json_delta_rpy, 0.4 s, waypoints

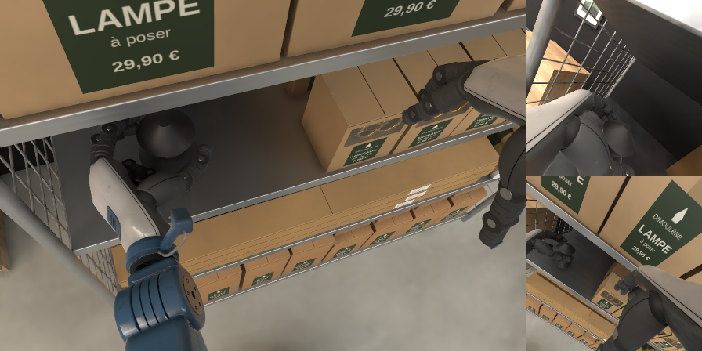R 400 -120 1334, 0 0 -100, 100 0 0, 136, tips 21 -15 175, 30 148 177, 6 149 178, -18 150 173, -40 147 146. L 638 169 1159, 70 -63 -34, -66 -75 0, 102, tips 21 -5 177, 34 -128 178, 9 -128 178, -14 -57 94, -31 -56 85. Camera 270 203 1747, 40 -24 -89, -34 -93 10

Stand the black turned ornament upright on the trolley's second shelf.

{"right": {"position": {"x": 0.2, "y": 0.1, "z": -0.1}}, "left": {"position": {"x": 0.2, "y": 0.1, "z": -0.1}, "grip": 0.63, "thumb": {"thumb_x": 0.1, "thumb_y": -8.7, "thumb_z": 0.0}, "index": {"index_x": 0.0, "index_y": 5.1, "index_z": 0.0}, "middle": {"middle_x": 0.0, "middle_y": 9.0, "middle_z": 0.0}, "ring": {"ring_x": 0.0, "ring_y": -0.1, "ring_z": 0.4}, "little": {"little_x": 0.2, "little_y": -0.1, "little_z": -0.5}}}
